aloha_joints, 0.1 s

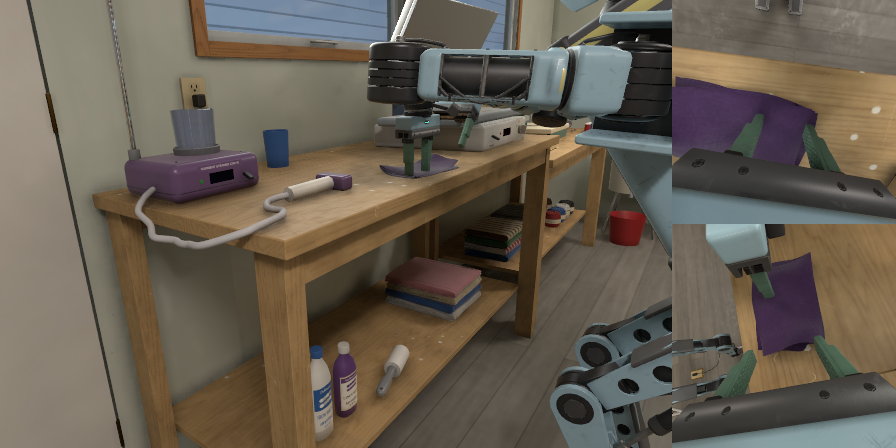R joints 105 36 -60 105 -87 81 -22, 513 -66 923, 3 55 -83, 100 -5 1, 81. L joints 128 26 -92 99 -85 90 -114, 509 88 878, 0 0 -100, 11 99 0, 55. Torso joints 323. Camera -20 1035 1064, 61 -74 -28, -78 -63 -4
[2.235, 0.458, -1.601, 1.727, -1.489, 1.569, -1.983, 0.50, 1.840, 0.623, -1.048, 1.840, -1.516, 1.414, -0.378, 0.74, 0.323]

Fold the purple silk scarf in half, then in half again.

[2.242, 0.459, -1.595, 1.725, -1.481, 1.577, -1.985, 0.50, 1.848, 0.613, -1.054, 1.830, -1.513, 1.427, -0.371, 0.74, 0.323]
